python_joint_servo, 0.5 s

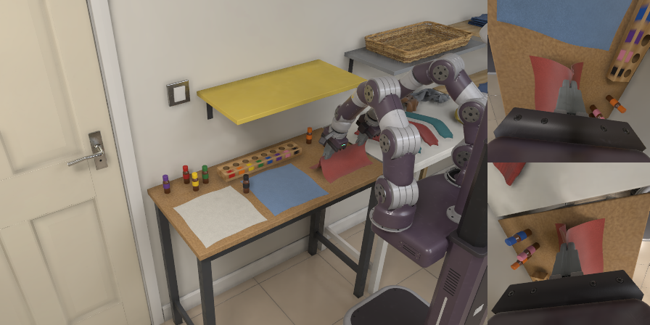R joints -12 9 29 102 -11 21 -68, 481 -113 88, 35 1 -94, -94 1 -35, 2. L joints -19 11 29 97 -14 26 -60, 483 69 87, 32 0 -95, 95 -1 32, 2. Torso joints 575. Base. Camera -598 1159 1027, 71 -45 -54, -55 -84 -2
right.servo_j([-0.215, 0.149, 0.503, 1.780, -0.189, 0.363, -1.187])
right.gripper.move(0.002)
left.servo_j([-0.328, 0.195, 0.508, 1.687, -0.239, 0.451, -1.049])
left.gripper.move(0.002)
torso.move(0.575)
base.move(0.000, 0.000, 0.000)

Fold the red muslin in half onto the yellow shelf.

right.servo_j([-0.234, 0.005, 0.500, 1.865, -0.259, 0.354, -1.109])
right.gripper.move(0.000)
left.servo_j([-0.356, 0.049, 0.513, 1.771, -0.334, 0.439, -0.946])
left.gripper.move(0.004)
base.move(0.000, 0.000, -0.001)
